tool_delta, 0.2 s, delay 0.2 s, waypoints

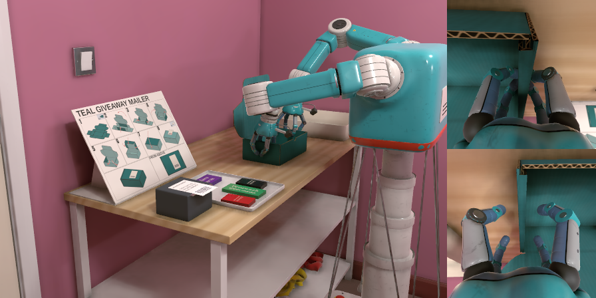R 264 459 1915, -15 98 9, -97 -13 -20, 70, tips 0 -41 123, 41 0 123, 0 42 123, -41 0 123. L 137 497 1722, -18 98 11, 22 15 -96, 11, tips 0 12 120, 12 0 120, 0 -12 121, -12 0 121. Base. Camera 535, 0 27 96, 100 0 0

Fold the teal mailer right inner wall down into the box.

R480473448500510500501t500500500i500500500m500500500r501500500 L501501500498499500489t500482488i475500481m500527478r527500479 B500500500
